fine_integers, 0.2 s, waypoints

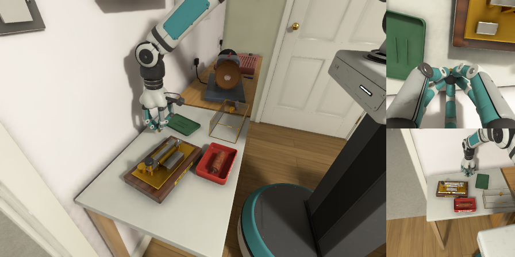R 711 103 58, 0 0 -100, 90 43 0, 18, tips 0 -17 146, 16 -6 147, 11 14 147, -10 14 146, -16 -5 147. Camera 447 606 443, 20 -78 -59, -96 -27 2
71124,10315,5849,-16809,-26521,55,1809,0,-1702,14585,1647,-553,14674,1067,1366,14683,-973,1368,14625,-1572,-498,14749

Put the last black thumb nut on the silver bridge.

69893,11013,7849,-11465,-29229,84,364,0,-827,14048,42,-45,13739,90,35,13759,-92,120,13749,135,104,13799
